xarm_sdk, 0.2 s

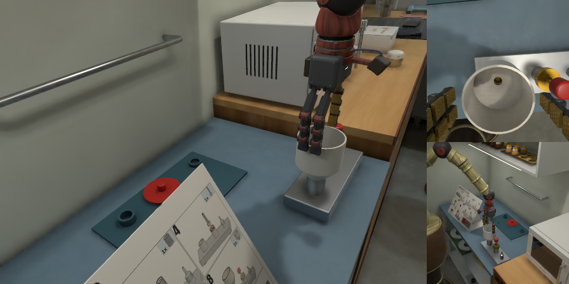R 399 -358 191, 1 -1 -100, -32 -95 0, 114. Base. Camera 406 215 524, 34 -78 -53, -93 -35 -8
arm.set_servo_cartesian([398.9, -357.6, 191.3, 179.8, -0.6, -18.6])
arm.set_gripper_position(735)
base.move(0.0, 0.0, 0.0)

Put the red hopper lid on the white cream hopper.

arm.set_servo_cartesian([419.6, -356.8, 207.0, 179.8, -0.5, -18.7])
base.move(-0.1, 0.0, 0.0)
